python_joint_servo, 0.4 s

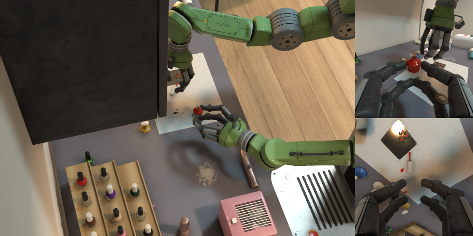R joints 13 7 53 47 146 127 -17, 586 -268 834, 12 16 -98, -78 62 1, 25, tips 18 -20 146, 18 21 147, -18 20 146, -18 -20 146. L joints -20 -33 74 36 102 -37 1, 544 -117 856, 59 -79 -17, -80 -60 0, 22, tips 18 18 146, 18 -20 146, -18 -5 145, -18 5 145. Torso joints 662. Camera 901 776 2319, -17 -52 -84, -96 27 3
right.servo_j([0.229, 0.119, 0.931, 0.813, 2.541, 2.221, -0.298])
right.gripper.move(0.025)
right.move_thumb(0.018, -0.020, 0.146)
right.move_index(0.018, 0.021, 0.147)
right.move_middle(-0.018, 0.020, 0.146)
right.move_ring(-0.018, -0.020, 0.146)
left.servo_j([-0.357, -0.581, 1.291, 0.635, 1.778, -0.647, 0.012])
left.gripper.move(0.022)
left.move_thumb(0.018, 0.018, 0.146)
left.move_index(0.018, -0.020, 0.146)
left.move_middle(-0.018, -0.005, 0.145)
left.move_ring(-0.018, 0.005, 0.145)
torso.move(0.662)

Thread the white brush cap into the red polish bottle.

right.servo_j([0.244, 0.134, 0.878, 0.812, 2.586, 2.153, -0.293])
right.move_index(0.018, 0.021, 0.146)
right.move_middle(-0.018, 0.019, 0.146)
right.move_ring(-0.018, -0.019, 0.146)
left.servo_j([-0.357, -0.581, 1.290, 0.637, 1.779, -0.648, 0.011])
left.gripper.move(0.007)
left.move_thumb(0.018, -0.001, 0.137)
left.move_index(0.018, 0.008, 0.133)
left.move_middle(-0.018, 0.021, 0.129)
left.move_ring(-0.018, -0.021, 0.129)
